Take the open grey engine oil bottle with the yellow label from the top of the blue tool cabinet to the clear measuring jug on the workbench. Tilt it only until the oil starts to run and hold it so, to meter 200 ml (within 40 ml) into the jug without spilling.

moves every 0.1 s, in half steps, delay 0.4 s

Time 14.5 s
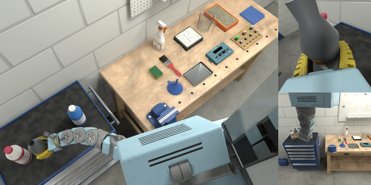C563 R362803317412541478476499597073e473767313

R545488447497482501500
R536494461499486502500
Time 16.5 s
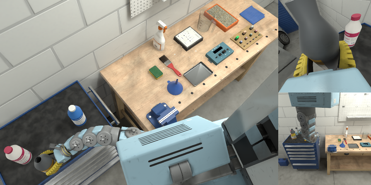C563 R378795296419541457453500588073e487768321

B491497497
B486495496
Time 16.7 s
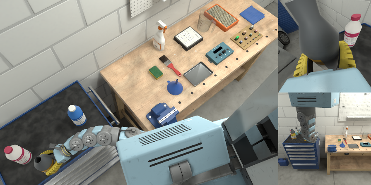C563 R378795296419541457453500588073e487768321

B482492494
B478490493
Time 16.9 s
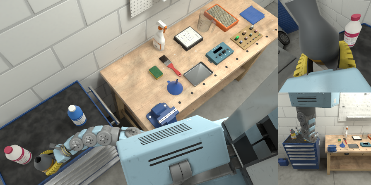C563 R378795297419541457453500588073e487768322

B473489492
B469488491
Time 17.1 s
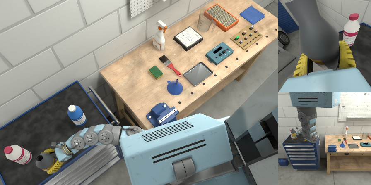C563 R381795300419541458454500589073e490768324

B466485489
B462483488
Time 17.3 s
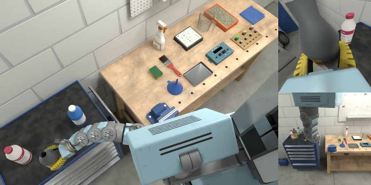C563 R385795305419541459455500589073e495768328

B458481487
B456479486
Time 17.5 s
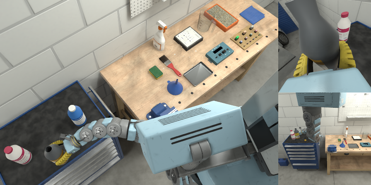C563 R391795312418541460456500590073e501768333

B453477484
B449476483
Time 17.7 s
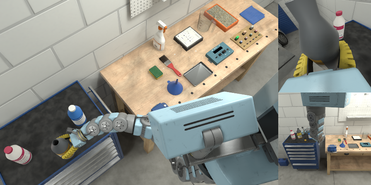C563 R396795319417541461457500590073e505768337

B447474483
B446471482
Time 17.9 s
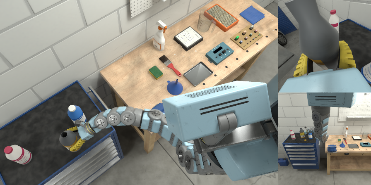C563 R408795332416541463460500591073e519768348

B444469481
B442468481
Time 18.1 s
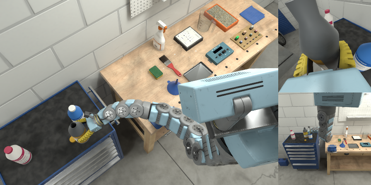C563 R415795341416541465461500592073e524768353

B441466480
B440464479
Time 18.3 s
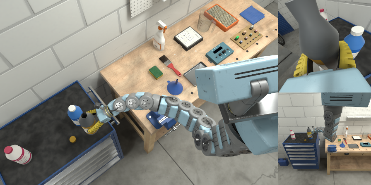C563 R430795357415541468465500594073e542768368

B440463479
B440461479
